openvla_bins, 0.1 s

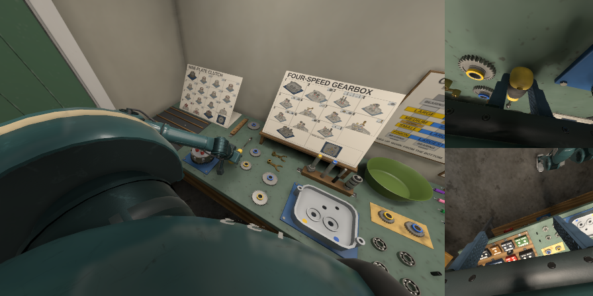R 438 296 -94, 0 69 72, -72 -50 48, 110. L 55 52 739, 31 27 91, -82 -41 40, 32. Base. Head 44 46. Camera 585, 0 -69 -72

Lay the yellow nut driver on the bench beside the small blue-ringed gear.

128 128 128 128 128 128 255 128 128 128 128 128 128 50 128 128 128 128 128
